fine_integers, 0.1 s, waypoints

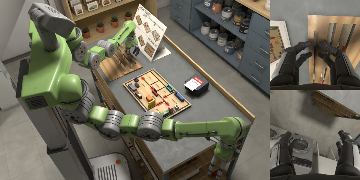R 624 -465 299, 0 0 -100, 76 64 0, 126, tips 18 -74 147, 18 74 147, -18 74 147, -18 -74 147. L 445 628 85, 0 0 -100, -96 -27 0, 17, tips 18 16 147, 18 -16 146, -18 -16 147, -18 16 147. Base. Camera 244 -926 1353, 8 68 -73, 97 -21 -10
62373,-46471,29853,-13251,-28482,-42,12610,1842,-7383,14667,1842,7365,14673,-1842,7365,14673,-1842,-7365,14673,44497,62811,8516,-24982,19041,69,1671,1838,1634,14683,1842,-1637,14634,-1842,-1606,14662,-1842,1614,14675,0,0,0

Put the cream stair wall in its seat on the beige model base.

62367,-46436,29870,-13146,-28565,5,12610,1842,-7381,14669,1842,7362,14675,-1842,7362,14674,-1842,-7362,14675,44538,62704,6857,-25109,18899,23,1722,1838,1673,14709,1842,-1661,14672,-1842,-1611,14678,-1842,1648,14686,-2,-10,-2
